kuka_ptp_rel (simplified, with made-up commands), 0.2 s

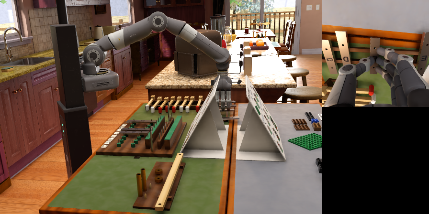R joints 22 61 -8 66 -9 62 77, 683 -308 46, 0 0 -100, -57 -82 0, 3, tips 0 -14 176, 30 12 178, 0 12 178, -30 12 179. Torso joints 788. Base. Camera -430 -1982 627, 38 88 -27, 91 -41 -6

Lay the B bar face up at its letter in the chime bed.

PTP_REL {A1 -0.02, A2 -0.21, A3 -0.03, A4 0.08, A5 -0.04, A6 0.15, A7 -0.06}
GRIP(0.5)
